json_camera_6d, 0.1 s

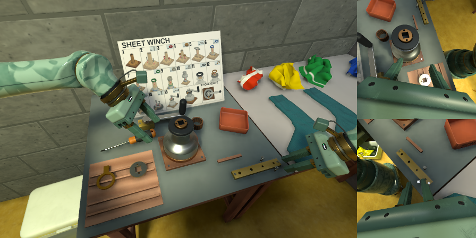R 327 133 506, -56 47 68, 24 -69 68, 24. L -78 26 484, 57 64 51, -18 70 -69, 68. Base. Head 6 46. Camera 1295, 0 -70 -72
{"right": {"position": [0.327, 0.133, 0.506], "rotation": [-0.791, -0.548, -0.273, 0.242, -0.690, 0.682], "gripper": 0.024}, "left": {"position": [-0.078, 0.026, 0.484], "rotation": [0.804, -0.300, -0.514, -0.177, 0.704, -0.688], "gripper": 0.068}, "base": [0.000, 0.000, 0.000], "head": [0.100, 0.797]}

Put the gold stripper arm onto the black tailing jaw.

{"right": {"position": [0.327, 0.133, 0.505], "rotation": [-0.791, -0.547, -0.273, 0.242, -0.690, 0.682], "gripper": 0.024}, "left": {"position": [-0.110, 0.048, 0.485], "rotation": [0.768, -0.205, -0.606, -0.339, 0.674, -0.657], "gripper": 0.068}, "base": [0.000, 0.000, 0.000], "head": [0.102, 0.797]}
